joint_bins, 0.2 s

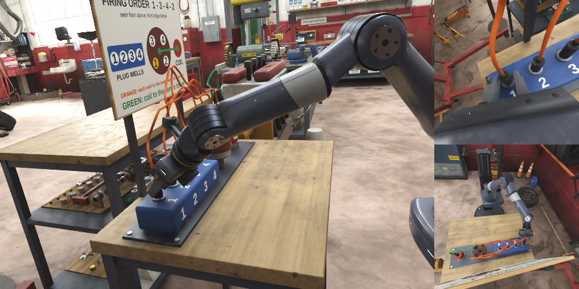R joints -16 52 54 -40 42 59, 771 103 900, 66 -26 -70, -35 -94 1, 31. Torso joints 377. Camera 488 741 1221, 20 -93 -32, -98 -17 -10

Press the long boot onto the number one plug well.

128 127 129 128 128 128 73 128
